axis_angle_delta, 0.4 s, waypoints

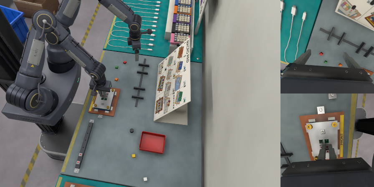R 337 7 849, 0 0 -100, -100 0 0, 10. L 477 299 927, 1 0 -100, 34 -94 1, 110. Base. Camera 636 -608 1912, -7 53 -85, 99 16 2

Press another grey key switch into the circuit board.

right position: 0.0 -1.2 3.2; rotation: 0.48 0.87 -0.14 0.1; gripper: 1.8
left position: 0.0 0.0 0.0; rotation: 1.00 0.02 -0.02 0.1
